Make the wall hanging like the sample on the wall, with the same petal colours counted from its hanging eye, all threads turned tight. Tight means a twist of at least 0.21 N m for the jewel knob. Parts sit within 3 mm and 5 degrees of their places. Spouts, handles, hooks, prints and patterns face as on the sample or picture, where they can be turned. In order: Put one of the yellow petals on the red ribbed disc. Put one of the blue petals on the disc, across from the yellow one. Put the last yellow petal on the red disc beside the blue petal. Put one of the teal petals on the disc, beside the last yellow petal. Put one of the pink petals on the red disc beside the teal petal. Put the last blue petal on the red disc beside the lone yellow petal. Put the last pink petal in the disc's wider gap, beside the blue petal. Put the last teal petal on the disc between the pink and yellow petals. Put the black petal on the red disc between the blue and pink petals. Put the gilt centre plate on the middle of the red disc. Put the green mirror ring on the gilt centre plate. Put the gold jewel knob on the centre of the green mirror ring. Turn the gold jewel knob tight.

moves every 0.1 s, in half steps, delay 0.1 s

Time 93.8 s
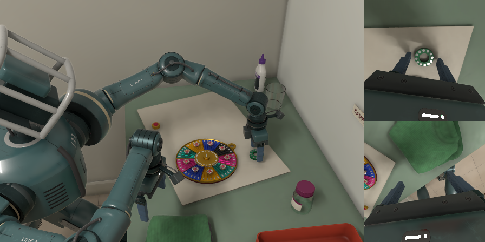C539 R472704419500600501467501406110e448660350 L559738498508600501510500400062e486658520

L500508500498500498495
hold
L500500500500500500500
L500500500502500500495
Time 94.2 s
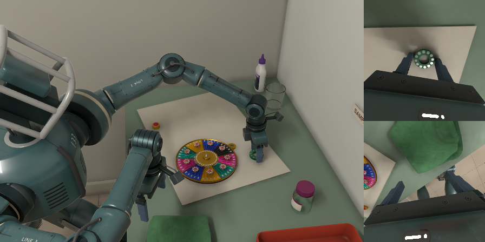C539 R472704419500600500467501406110e448660350 L559740498509600500510499400057e486659520

hold
L500498500500500500495
hold
L500500500500500500495
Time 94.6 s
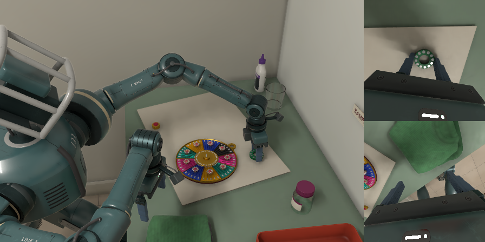C539 R472704419500600501467501406110e448660350 L559740498509600501510500400048e486659520

hold
L500500500500500500495
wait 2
L500494500
L500484500
L494468500
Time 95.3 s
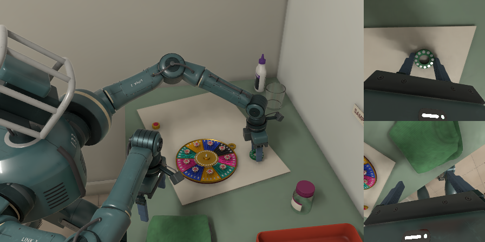C539 R472704419500600501467501406110e448660350 L559739498509600501510500400048e486658520

L484454499500498500500
L458456496500494502500
L430468493500490502500e458454542
L408484492500486500500
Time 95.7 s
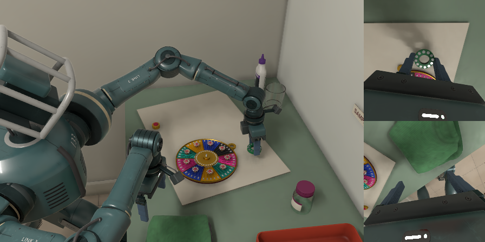C539 R472704419500600501467501406110e448660350 L554731497509600501512500401048e482653524

L396494489500484500500
L392502489500484502500
L394504489500484502500
L400504491500486502500
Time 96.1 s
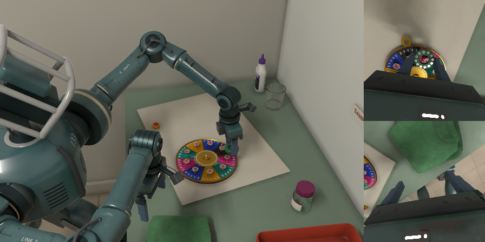C539 R472704419500600501467501406110e448659350 L533728495509600502523500403048e470645536

L412506492500488502500
L444512495500492502500
L472516497
L490516500500498500500
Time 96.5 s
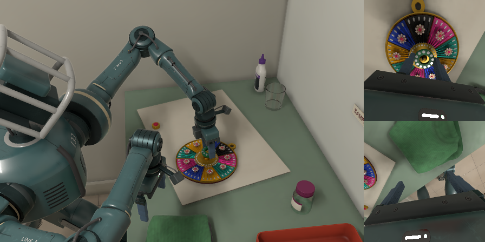C539 R472704419500600501467501406110e448659350 L515729493509600503532500405048e462645543

L498512500
L500506500
hold
hold
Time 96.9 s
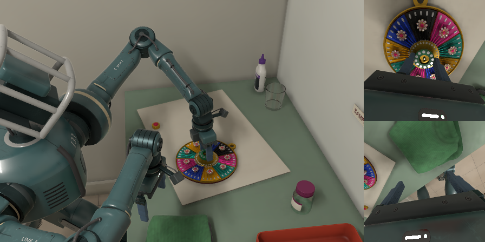C539 R472704419500600501467501406110e448659350 L513732493508600503532500405048e462646543

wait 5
L502502500
hold
L502504500
L500506500
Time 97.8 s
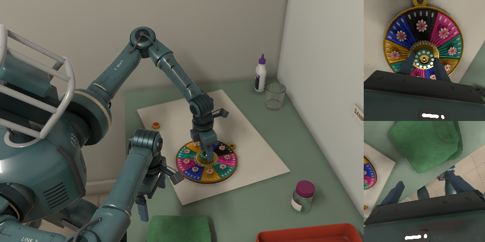C539 R472704419500600501467501406110e448659350 L514732493508600503532500405048e463646543

L500508500
L500508500
hold
L500502500
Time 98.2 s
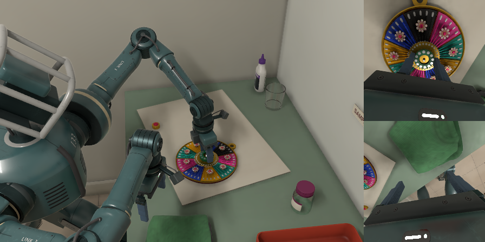C539 R472704419500600501467501406110e448659350 L514734493508600503532500405048e463646543

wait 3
L500504500
L500506500
L500506500
L500504500500500500514
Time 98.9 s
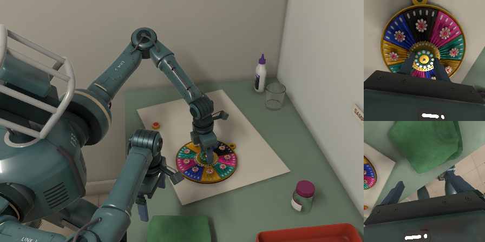C539 R472704419500600501467501406110e448659350 L514735493508600503532500405048e464646543

hold
hold
hold
hold
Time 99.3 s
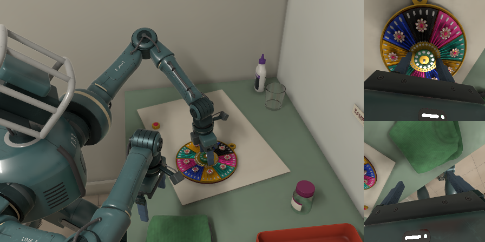C539 R472704419500600501467501406110e448659350 L514735493508600503532500405062e464646542

hold
L500494500
L500486500
L500474500
L496466502
L487472513500494502500
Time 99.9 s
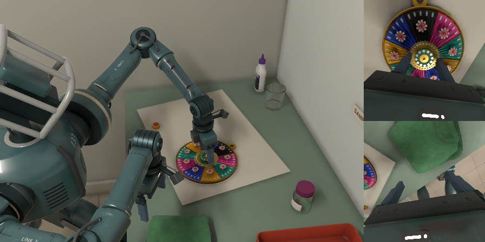C539 R472704419500600501467501406110e448659350 L514732493508600503532500405062e463646543

L475484529500486502495
L460494546500480502500
L449500554498476502495e437534553
L445504557498472504495e432504537
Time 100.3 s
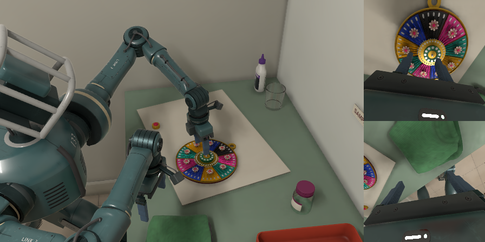C539 R472704419500600501467501406110e448659350 L508728499507600503541500409057e455648550

L441502559500470504500e429472519
L439500565500470504496
L435502571498468504500
L430502577498464504500
